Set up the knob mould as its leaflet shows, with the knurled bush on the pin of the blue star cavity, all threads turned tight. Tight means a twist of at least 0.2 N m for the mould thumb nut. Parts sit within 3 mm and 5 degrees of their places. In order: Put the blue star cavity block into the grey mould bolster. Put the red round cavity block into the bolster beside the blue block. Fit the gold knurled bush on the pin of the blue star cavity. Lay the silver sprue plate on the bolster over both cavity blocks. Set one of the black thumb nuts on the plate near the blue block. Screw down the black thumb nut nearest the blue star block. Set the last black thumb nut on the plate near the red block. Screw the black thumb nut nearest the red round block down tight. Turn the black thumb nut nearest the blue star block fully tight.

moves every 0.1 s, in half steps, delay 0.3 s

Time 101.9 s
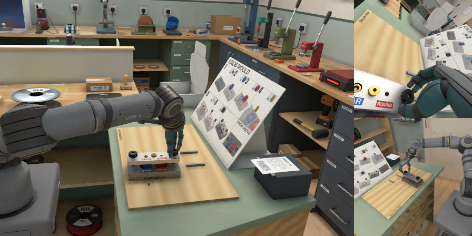C524 R504619457501600499522501598034t513516604i520562605m505562605e436573385

R500498500500404502500t500504500i500496500m500496500
R498498500498470500500
R498498500498536500500t500506498i499498499m500498499e484498462
R498498498498594500500t501518494i499493498m500493497
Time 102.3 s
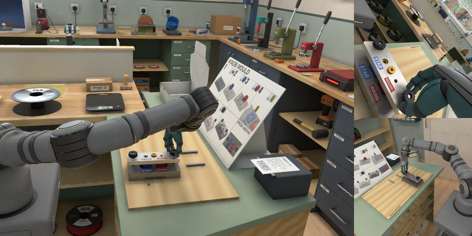C524 R505620457500600501443499582024t513521604i520557605m505557605e452586399

R500500498500626500500t503529488i498488496m499488494
R500498498502642500500t504528488i498488496m499487494
R500498498502648500500t504528488i498486495m499485494e394410432
R502496498502648500500
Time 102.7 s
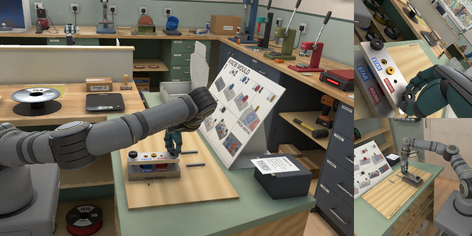C524 R504620457500600500454500589020t512523604i520555605m505556605e452586398

R502494498502648502500t503526489m500486494
R504490497502646500500t502524490i498488496m500487494
R504488497502644500500t502520493i498490497m500489496
R504494497500644500500t502518494i498491497m500490496e421384690
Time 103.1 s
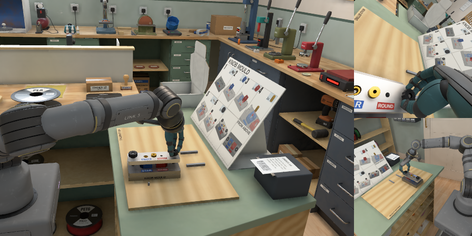C524 R504620457500600499547501588018t513525604i521555605m504556605e435572385

R502494498500646498500t501516495i498492498
R502494498499650496500t501515496m500491497
R500496498499650496500t501514496i498493498e547512562
R498498498499652496500i498492498
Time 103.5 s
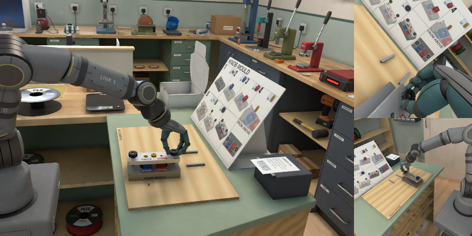C524 R504620457497600500598503522019t513524604i521555605m505556605e419547407

R498498498497650496500m500491497
R498498498496650499500
R498498498496646501500t500516495i499491498e602578557
R498498498496630501500
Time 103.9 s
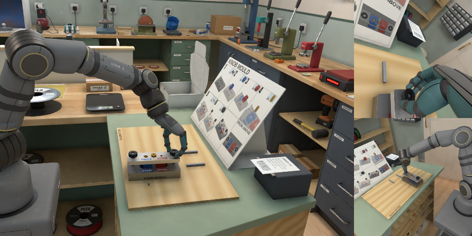C524 R505620457499600502578502438019t513524604i520556605m505556605e423546422

R500498498498606500500
R500498498498566500500
Rt500514496i498493498m500493498
R498498498500510500500t500513496i498494498
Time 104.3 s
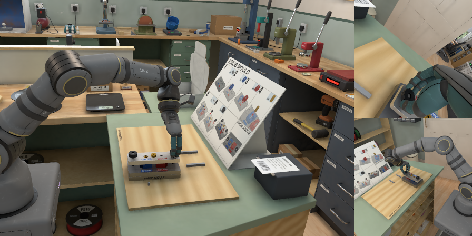C524 R505620457500600501506501400019t513523604i521555605m505555605e440558431

hold
Rt500512497i499495499m500494498
R498498498500494500500t500509498i499496499m500496499
R498498500500470500500t500503500i500499500m500499500
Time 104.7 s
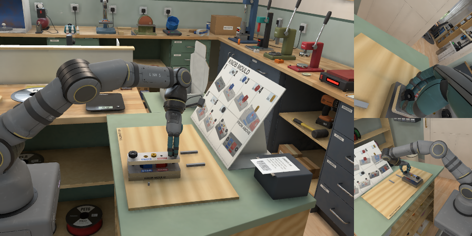C524 R505620457500600500484500401019t513523604i520555605m506555605e445564435

R496498501502438500500t500499500i500501500m500501500
R496496501502402500500i500501500m500501500e444438456
R496494501500376500500t499498500i500502500m500502500
R500492500500360500500t499498500i500502500m500503500
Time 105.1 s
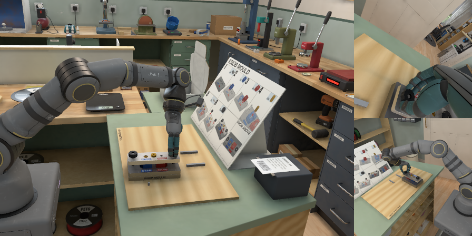C524 R505620457500600500493500400021t514522605i520555605m506556605e444563435

R500494500500356498500t499495500i500505500m500506500
R502494498500356498500i500505500e395446456
R504494497500356498500
R504492497500358500500i500501500
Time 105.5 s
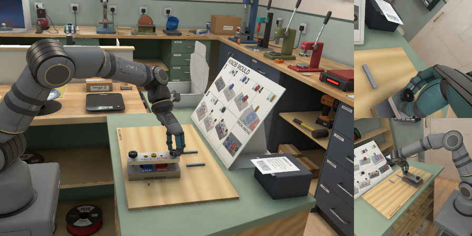C524 R504619458500600501552501415025t513520605i520558606m506558605e433551427

R504492497500360498500e472500424
R505496497502360498500
R505498495503360495500
R505498495505358497500
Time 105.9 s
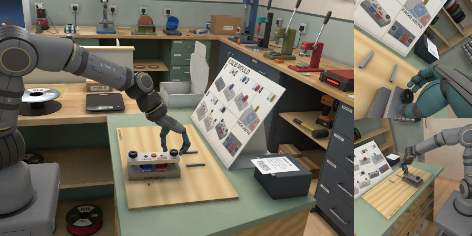C524 R504619457498600500600502495034t513516605i520563606m506563605e416544420

R503500495505356497500
R502504498504356499500
R500508500502356500500
R500506502500354500500
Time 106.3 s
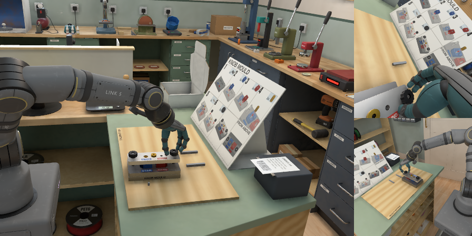C524 R504619457500600499570501572034t513516605i520563606m506563605e424555395

R500504502500356500500t500503500i500497500m500497500
R500500502500372500500t500506500i500494500m500495500e586556601
R500500502500394500500i500494500m500495500
R500498500500432500500t500505500i500494500m500494500
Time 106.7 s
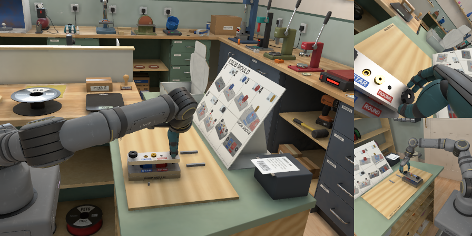C524 R504620457501600500490500600034t513516605i520562606m506563605e442579387

R500498500498468500500t500505500i500495500m500494500
R500498500498506500500t500504499i499498499m500499499
R500498500498534500500t501515495i499493497m499495497
R500498500500560500500t502526490i498488496m499490495
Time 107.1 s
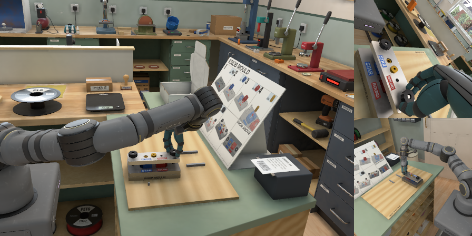C524 R505620457500600502437499578023t513521605i520556606m506556606e454587403

R500498500500576500500t503530487i498486495m499487494
R500498500500586500500i497486495e448474425
R500498500500590502500t503530487i497484494m500486494
R500498500502592502500
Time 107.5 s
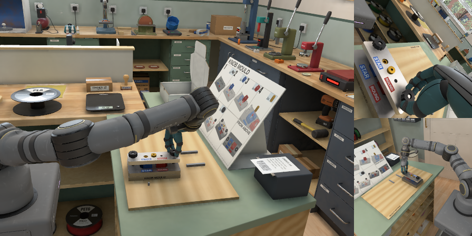C524 R505620457500600500450500587019t513523604i520554605m505555605e453586399

R502498500502592500500
R502498500502592500500t504528488i498485495
R502498498500592500500t504527489i498486495m499487495
R502498498502592500500t504526490i498487496m499488495e431408522
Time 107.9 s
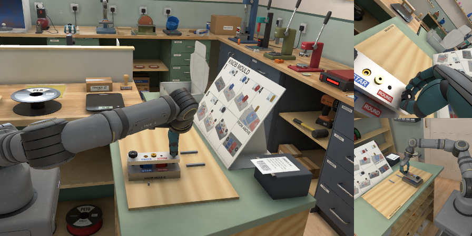C524 R504620457500600500501500600018t512524604i520554605m506555604e443580387

R502496498502592500500t504524491
R502494498502592500500t504523491i497488496m499488495
R502494498500592502500t503522492i497488496m499489496
R502494500500592502500t503521493
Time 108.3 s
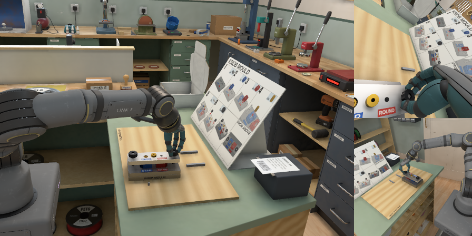C524 R504620457500600500559500581018t512524604i521554605m506556605e431566386

R502494500500592502500t502520493i497488496m499490496
R502494498500592500500i497489496
R502496498500592500500t502519493e485480585
R500496498500592498500t503521493i498488496
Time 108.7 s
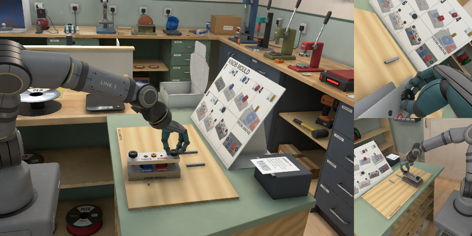C524 R504620457499600500593501538019t513524604i521554605m505556605e420548403

R500496498500592498500t503523491i498486495m500488495
R500498498498582498500t503525490i498485495
R500498498498570500500
R498498500498556500500
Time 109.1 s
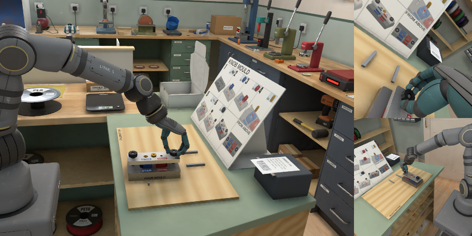C524 R505620457499600501599501484019t513524604i520555605m505555605e416543420

R498498500500546500500
R498498500500548500500t502524491i497486495
R498498498500554502500
R498498500500560502500
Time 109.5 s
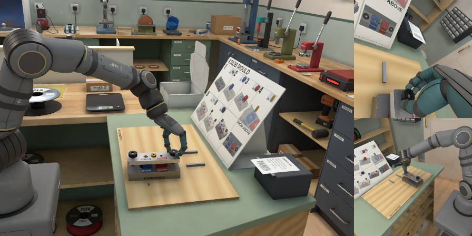C524 R505620457500600500584500446018t513524604i521554605m505555605e422545423

R498498500500562502500t502523492i497487496m499489496e550532516
R498498500500564500500
R498498498500564502500
R498498498500564502500t502521492
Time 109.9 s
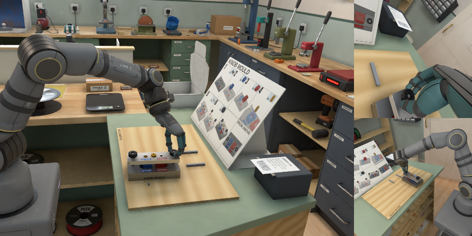C524 R505620457500600501566500425018t513524604i520555605m506555605e428549426

R498498498500564502500
R498498500500556502500t502520493i499488496m500490496
R498498500500546502500
R496498501500530502500t502520493m500491496
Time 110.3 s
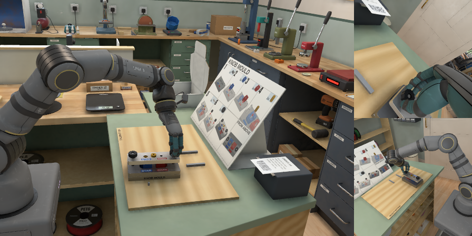C524 R505620457500600501533500406019t513524604i520555605m505555605e436555430

Rt502519493
hold
hold
R496498501502474500500t503516495i498491497m500492497
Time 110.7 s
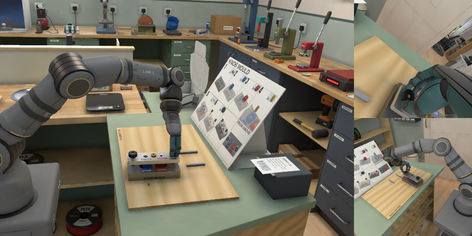C524 R505620457500600500504500400018t512524604i521554605m505555605e441560433

R496498499502446500500t501506499i499497499m500497499e470466474
R496496499502412500500t500499500i500501500m500501500
R496494499500392500500i500501500
R498496500500378500500t498499500i500501500m500502500
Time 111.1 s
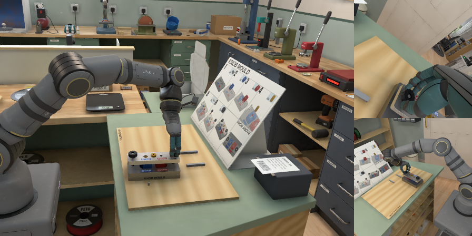C524 R505620457500600500509500400019t512524604i521554605m505555605e441559433

R500500500500374500500t499498500i500502500m500503500
R500500500500372500500t499495500i500505500m500505500e413456463
R502500498500376498500t501504500i499499500m500497500
R502498498500390498500t501506500i499498500
